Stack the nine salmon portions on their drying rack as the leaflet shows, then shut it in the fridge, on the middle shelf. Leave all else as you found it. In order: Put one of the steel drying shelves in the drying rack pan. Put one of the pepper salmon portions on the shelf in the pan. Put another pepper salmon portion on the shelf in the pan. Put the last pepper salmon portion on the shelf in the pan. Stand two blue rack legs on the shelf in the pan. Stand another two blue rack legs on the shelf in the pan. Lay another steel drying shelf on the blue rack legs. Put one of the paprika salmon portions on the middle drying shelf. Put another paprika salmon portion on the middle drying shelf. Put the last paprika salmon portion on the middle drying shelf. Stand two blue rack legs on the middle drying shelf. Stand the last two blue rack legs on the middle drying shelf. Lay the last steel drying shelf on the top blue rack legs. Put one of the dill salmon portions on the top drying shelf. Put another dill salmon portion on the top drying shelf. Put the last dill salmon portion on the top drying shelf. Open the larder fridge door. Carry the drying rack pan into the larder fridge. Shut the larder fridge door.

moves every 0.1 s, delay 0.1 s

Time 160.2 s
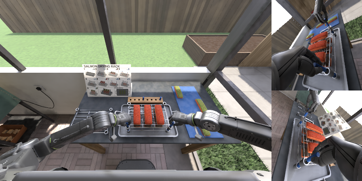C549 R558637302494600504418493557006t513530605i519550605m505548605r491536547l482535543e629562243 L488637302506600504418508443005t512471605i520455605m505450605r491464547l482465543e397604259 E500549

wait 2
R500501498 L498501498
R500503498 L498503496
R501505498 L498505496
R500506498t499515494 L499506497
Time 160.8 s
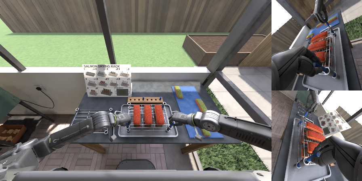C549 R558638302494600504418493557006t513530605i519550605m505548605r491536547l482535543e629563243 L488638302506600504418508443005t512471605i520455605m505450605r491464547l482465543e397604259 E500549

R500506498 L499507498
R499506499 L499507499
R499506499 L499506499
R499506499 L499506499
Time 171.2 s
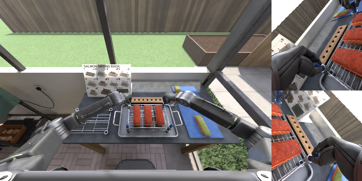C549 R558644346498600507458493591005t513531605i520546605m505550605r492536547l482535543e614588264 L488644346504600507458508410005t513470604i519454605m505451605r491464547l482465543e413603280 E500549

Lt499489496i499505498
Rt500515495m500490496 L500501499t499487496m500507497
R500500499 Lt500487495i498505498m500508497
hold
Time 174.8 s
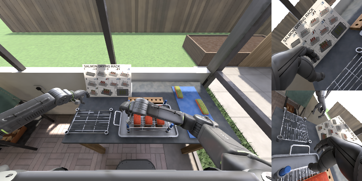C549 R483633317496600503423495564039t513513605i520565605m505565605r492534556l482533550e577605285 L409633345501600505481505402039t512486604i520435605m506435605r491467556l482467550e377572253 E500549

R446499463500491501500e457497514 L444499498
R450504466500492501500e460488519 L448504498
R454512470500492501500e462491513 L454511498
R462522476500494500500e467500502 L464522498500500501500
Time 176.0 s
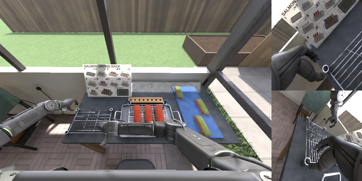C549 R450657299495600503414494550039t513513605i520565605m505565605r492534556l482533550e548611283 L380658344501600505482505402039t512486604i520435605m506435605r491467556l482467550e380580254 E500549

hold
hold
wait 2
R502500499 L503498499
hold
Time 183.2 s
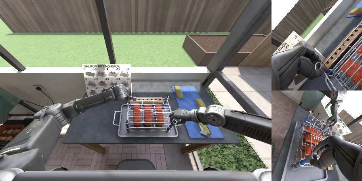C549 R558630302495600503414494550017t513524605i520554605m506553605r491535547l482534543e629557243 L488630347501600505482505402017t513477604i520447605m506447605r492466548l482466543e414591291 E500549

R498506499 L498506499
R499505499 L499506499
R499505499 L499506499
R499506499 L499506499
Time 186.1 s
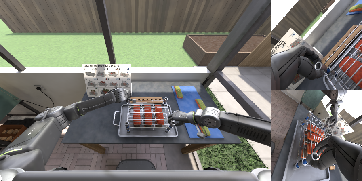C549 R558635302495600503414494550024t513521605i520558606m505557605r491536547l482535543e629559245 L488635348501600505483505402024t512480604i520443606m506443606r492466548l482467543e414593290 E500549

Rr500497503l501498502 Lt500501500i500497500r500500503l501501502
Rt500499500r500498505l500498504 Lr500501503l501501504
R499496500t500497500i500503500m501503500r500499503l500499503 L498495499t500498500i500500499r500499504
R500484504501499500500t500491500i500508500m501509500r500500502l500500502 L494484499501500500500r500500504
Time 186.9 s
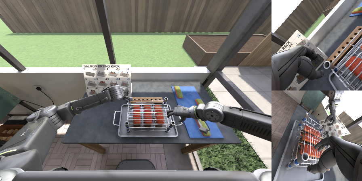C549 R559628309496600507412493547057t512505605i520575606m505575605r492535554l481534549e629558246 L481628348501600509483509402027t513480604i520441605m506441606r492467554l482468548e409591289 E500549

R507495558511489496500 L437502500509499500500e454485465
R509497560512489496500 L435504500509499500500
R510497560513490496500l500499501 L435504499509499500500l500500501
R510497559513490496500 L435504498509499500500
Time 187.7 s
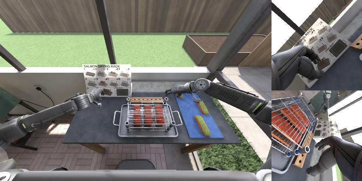C549 R566626351499594533402492520064t512501605i520578606m505577605r492534555l482533550e621566268 L437630349501595531485531406027t512480604i520441605m506441606r492467555l482468550e382579262 E500549

R509498554512491496500 L442503499508500500500
R506499535508494497500 L462502499
L483501498503500500500
hold
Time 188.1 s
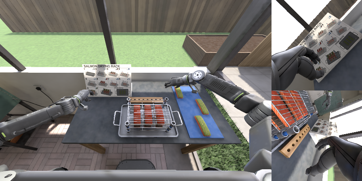C549 R569625368499590544400495508064t512501605i520578606m505577605r492534555l482533550e613570279 L419631349502592539486538409027t512480604i520441605m506441606r492467555l482468550e377572252 E500549

hold
hold
B501498500
B503491502
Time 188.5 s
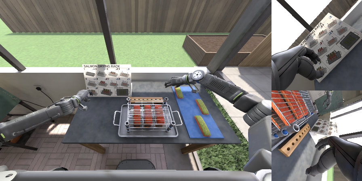C549 R569625369500589545400495508064t512501605i520578606m505577605r492534555l482533550e612571280 L419631349501592540486539409027t512480604i520441605m506441606r492467555l482468550e376572252 E500549

L500500500 B508479505
L503499500 B513466508
B517456509
B519449511
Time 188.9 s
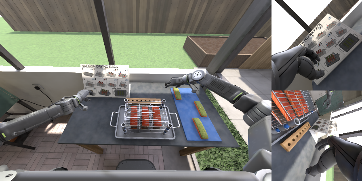C549 R571624369500589545400496508064t512501605i520578606m505577605r492534555l482533550e612571280 L420632350502592540486539409027t512480604i520441605m506441606r492467555l482468550e376573252 E500549

B521444512
B521443512
B520447511
B518454510
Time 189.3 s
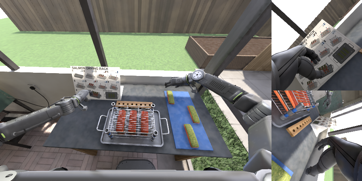C549 R569625369499589545400495508064t512501605i520578606m505577605r492534555l482533550e609571278 L418631349501592539486539409027t512480604i520441605m506441606r492467555l482468550e373572251 E500549

B514463509
B510474506
B505487503
hold
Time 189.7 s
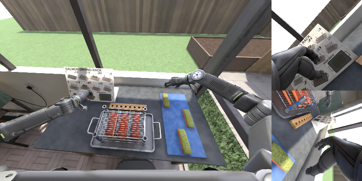C549 R568625368499589545400495508064t512501605i520578606m505577605r492534555l482533550e610571279 L418631349501592539486539409027t512480604i520441605m506441606r492467555l482468550e374572250 E500549

hold
hold
hold
hold
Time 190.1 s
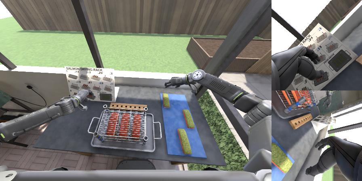C549 R570625369500589545400496508064t512501605i520578606m505577605r492534555l482533550e613571280 L419632349501592540486539409027t512480604i520441605m506441606r492467555l482468550e377572252 E500549

hold
hold
hold
R499518498
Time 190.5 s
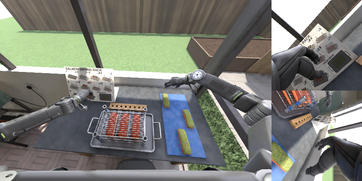C549 R569625369500589545400495508064t512501605i520578606m505577605r492534555l482533550e612571280 L418631349501592539486539409027t512480604i520441605m506441606r492467555l482468550e376572252 E500549

R501538498500501500500
R502554498
R502557498501501500500
R502556497501501500500
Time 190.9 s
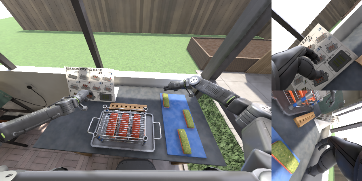C549 R570638369500590544401495509064t512501605i520578606m505577605r492534555l482533550e610576281 L419631349501592539486539409027t512480604i520441605m506441606r492467555l482468550e376572252 E500549

R501554496e480527504
R501549496e479524506
R500543497
R501537499
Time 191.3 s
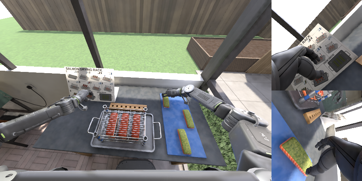C549 R570657368500589545401495510064t512501605i520578606m505577605r492534555l482533550e603586282 L419631349501592539486539409027t512480604i520441605m506441606r492467555l482468550e376572252 E500549

R500532499
R500522498
hold
hold
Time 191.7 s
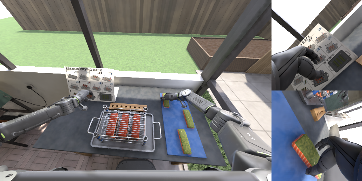C549 R570667368500589545401495510064t512501605i520578606m505577605r492534555l482533550e596593284 L419631349501592539486539409027t512480604i520441605m506441606r492467555l482468550e376572252 E500549

Rt500502500i500499500m500497500
Rt500508500i500493500m500492500
Rt500511500i500489500m500488500
R500499500500501500500t500511500i500490500m500488500
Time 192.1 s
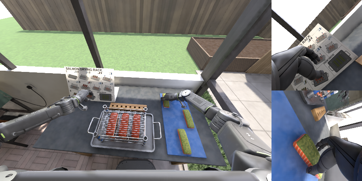C549 R570668368500589545401495510055t513505605i520573606m505572605r492534555l482533550e596593284 L419631349501592539486539409027t512480604i520441605m506441606r492467555l482468550e376572252 E500549

Rt500509500i500491500m500495500
R500499499t500499500i499500500m500499500
Rt500506499i499498499m500497499l500500499
Rt501512498i499496499m500494498r500500497l501500498
R501496499t501515498i500493499m500493498
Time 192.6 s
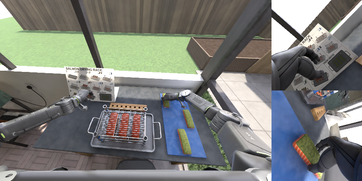C549 R570668368501589545401495511044t512510605i520567605m505566605r492534555l482533550e596593284 L419631349501592539486539409027t512480604i520441605m506441606r492467555l482468550e376572252 E500549

R500478499l501500498
R500458498t501516498i499491499m500491498r500500498l501500498
R499445495r500500498
R496443490m499491498r500500498l500500498e531467491
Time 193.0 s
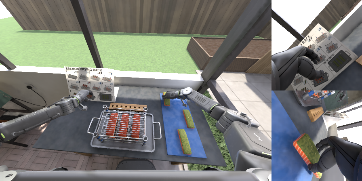C549 R570659368501589545401496511042t513511604i520566605m506565605r492534552l483533547e600590282 L419631349501592539486539409027t512480604i520441605m506441606r492467555l482468550e376572251 E500549

R490450480500499500500e531467486
R482458468500498500500t500516498r500500498l500500498e530470481
R475466456e528473478
R471469449500498501500
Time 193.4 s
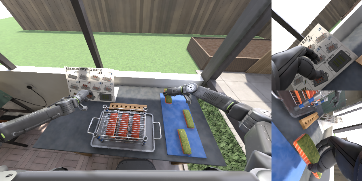C549 R566642361501589546401496510041t513511605i520566605m505565605r492534550l482533545e612578277 L419631349501592539486539409027t512480604i520441605m506441606r492467555l482468550e376572252 E500549

R469472446499497501500i500492499r500501498l500501499
R468473446
R466475448499498501500
R463477450500498501500
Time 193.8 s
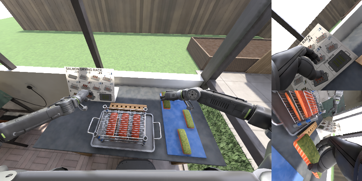C549 R555633343500589546400496508041t513511605i520566605m505565605r492534548l482534544e620570269 L419632349501592539486539409027t512480604i520441605m506441606r492467555l482468550e376572252 E500549

R457481456
R452486462
R445491469m500492498r499501499l500501499
R440495475500499500500
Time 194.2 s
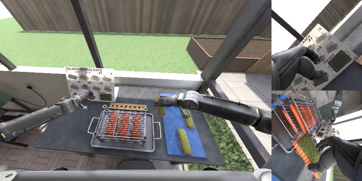C549 R540627328499589546400496506041t513511605i520566605m505565605r492534548l482534544e622568266 L419632349501592539486539409027t512480604i520441605m506441606r492467555l482468550e376573252 E500549

R437497478
R436498480500499501500e465529535
R435498480
R435499480
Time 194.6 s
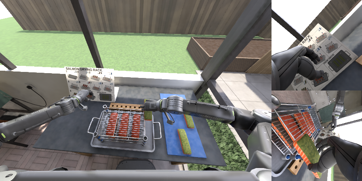C549 R518626321499589545400496505041t513511605i520566605m505565605r491535547l482535543e613577276 L419632349501592539486539409027t512480604i520441605m506441606r492467555l482468550e376572252 E500549

R435499480
R436499480
R436499480
R436499480
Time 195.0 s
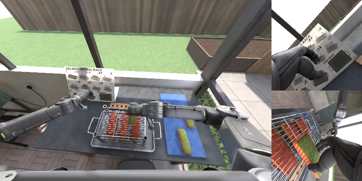C549 R495626315498589545400496505041t513511605i520566605m505565605r491535547l482535543e595589287 L419631349501592539486539409027t512480604i520441605m506441606r492467555l482468550e377572252 E500549

R437499481e435519517
R438500482e435514513
R443504487e440511508
R450508491e449509503
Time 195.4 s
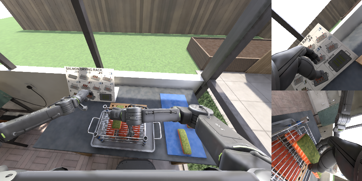C549 R472627309498589545400496505041t513511605i520566605m505565605r491535547l482535543e573597294 L419632349501592539486539409027t512480604i520441605m506441606r492467555l482468550e377572252 E500549

R468507495
hold
Rt499516497r500501500
R502499499
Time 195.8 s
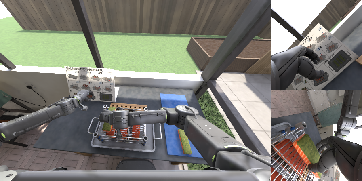C549 R462629308498589545400495505041t513511605i520566605m505565605r491535547l482535543e560599295 L419632349501592539486539409027t512480604i520441605m506441606r492467555l482468550e377573252 E500549

hold
R501500499
R501504500
R502509500
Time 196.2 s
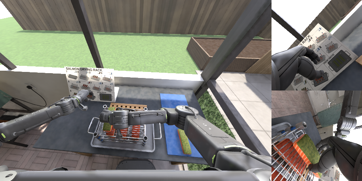C549 R461629308498589545400495505041t511511604i520566605m505565605r491536547l482535543e559599295 L419632349501592539486539409027t512480604i520441605m506441606r492467555l482468550e377573252 E500549

R504512500
R504513500t501512499i499495500m500494499
R503509499t500504500i500498500m500498500
Rt500499500i500501500m500501500
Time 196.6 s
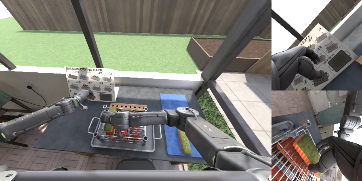C549 R462634308498589545400495505042t512511604i520566606m505565605r491536547l482535543e560601293 L419632349501592539486539409027t512480604i520441605m506441606r492467555l482468550e377573252 E500549

Rt500499500i500501500m500501500
Rt500499500i500502500m500502500
Rt500498500i500502500m500502500
Rt500496500i500505500m500506500r500499501l500500501
Rt501497500i500504500m500506500l501498502
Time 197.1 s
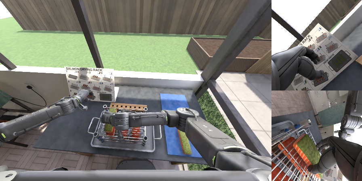C549 R462634308498589545400495505048t511508604i520569606m505568605r491536547l482535543e560601293 L419632349501592539486539409027t512480604i520441605m506441606r492467555l482468550e377573252 E500549

Rt501499500m500503500r500499505l500498504
Rr500499504l500499503
R502497499t501498500i500503500m500503500
R506485500t501495500i500506500m500505500r500499503l501500501
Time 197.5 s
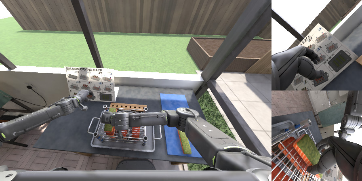C549 R462634308498589545400495505054t512506604i520572606m505572605r491534551l481533547e560601293 L419632349501592539486539409027t512480604i520441605m506441606r492467555l482468550e377573252 E500549

R514474501499500500500m500505500l501500501
R530474502497500500500r500499502l500500501
R546483503496500500500r500500502l500500501
R559492505495500500500l500500501
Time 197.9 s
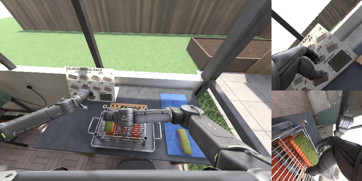C549 R469627309498590544400495505064t513501605i520578606m505578605r492533554l482533548e565598295 L419632349501592539486539409027t512480604i520441605m506441606r492467555l482468550e377573252 E500549

R565497505495500500500l500500501
R567498506494500500500l500500501
R567499506494500500500l501500501e565474480
R567499506494500500500e562469476
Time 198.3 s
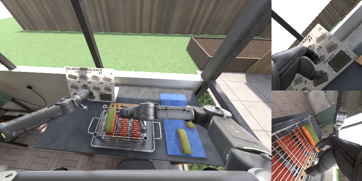C549 R490626310497592538400495505064t513501604i520578606m505578605r492533555l482533549e586593291 L419632349501592539486539409027t512480604i520441605m506441606r492467555l482468550e377573252 E500549

R567499506494501500500
R567499506494501500500l500500501
R567500506494500500500
R567500506494500500500
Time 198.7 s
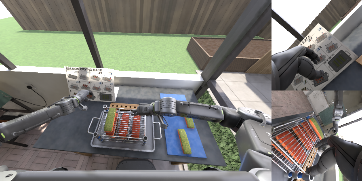C549 R513625313497595532400495506064t513501604i520578606m505578605r492533555l482533550e607582281 L419631349501592539486539409027t512480604i520441605m506441606r492467555l482468550e376572252 E500549

R567501506494500500500
R567504507493500500500
R566507508493500501500
R566511508493500501500
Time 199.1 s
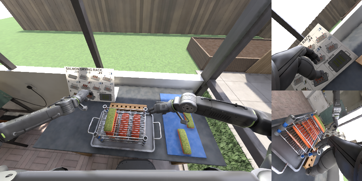C549 R536626315497597524400495505064t513501604i520578606m505578605r492533555l482533550e621571267 L419631349501592540486539409027t512480604i520441605m506441606r492467555l482468550e376572252 E500549

R565514509493501500500
R564516509493501500500
R563517509493500500500
R563518508493500500500
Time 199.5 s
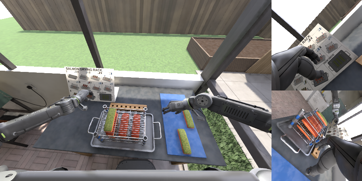C549 R559632318496599516400495507064t513501604i520578606m505578605r492533555l482533550e626565257 L419631349501592539486539409027t512480604i520441605m506441606r492467555l482468550e376572252 E500549

R563518508493500500500
R563518508493500500500
R562518509494500500500
R559522509494500500500e495507511
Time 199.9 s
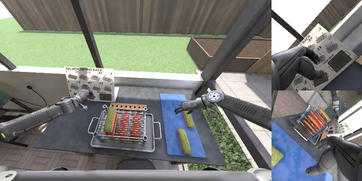C549 R581638321495600508400494507064t513501604i520578606m505578605r492533555l482533550e627565254 L419631349501592539486539409027t512480604i520441605m506441606r492467555l482468550e376572252 E500549

R556527509495500499500
R548536510496500499500
R539541509
R524532506
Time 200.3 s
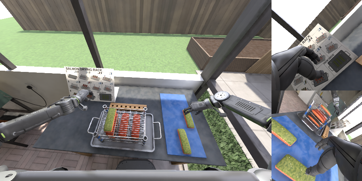C549 R600648324494600502400493507064t513501604i520578606m505578605r492533555l482533550e624570259 L419631349501592539486539409027t512480604i520441605m506441606r492467555l482468550e376572252 E500549

R511517502
hold
hold
hold
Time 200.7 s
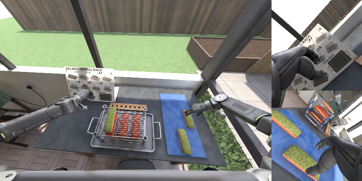C549 R605655325494600501400494507064t513501604i520578606m505578605r492533555l482533550e621575263 L419631349501592539486539409027t512480604i520441605m506441606r492467555l482468550e376572252 E500549

hold
hold
R499500500
hold
hold
